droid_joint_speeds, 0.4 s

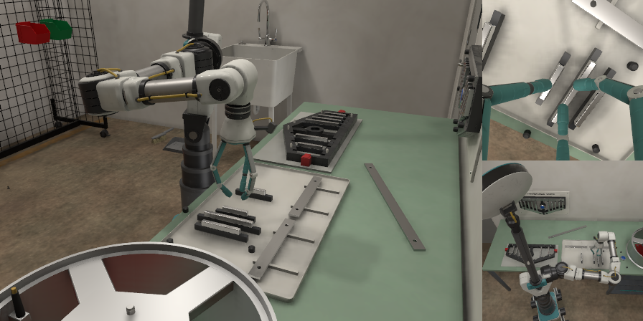R joints 99 120 -83 105 -89 100 -88, 235 -612 95, 0 1 -100, -30 -95 -1, 31, tips 0 -22 199, 19 11 199, -19 11 199. Torso joints 265. Base. Camera 349 -1563 611, -10 91 -41, 99 11 0

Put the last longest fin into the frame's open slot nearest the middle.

[0.00, 0.03, -0.14, -0.05, -0.03, -0.13, -0.08, 0.82, 0.000, 0.000, 0.000, 0.000, 0.000, 0.000, 0.000, 0.000, 0.000, 0.002, 0.000, 0.000, 0.000]
